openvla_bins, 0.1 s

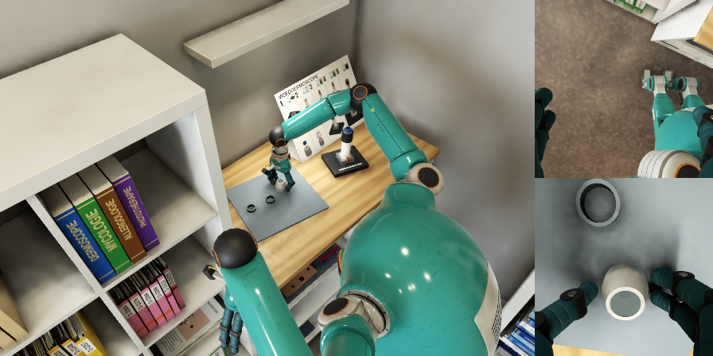R 53 24 1502, 5 70 71, -69 -49 53, 49, tips 0 -33 146, 12 33 147, -12 33 147. L -39 281 815, 6 69 72, 48 -65 59, 126, tips 0 75 145, 12 -74 147, -12 -74 147. Base. Camera 1120, -6 -70 -71

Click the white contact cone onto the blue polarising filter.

128 128 128 128 128 128 79 128 130 128 128 127 128 128 127 128 128 128 128 128 128 128 255 128 128 128 128 128 128 128 128 128 128 128 128
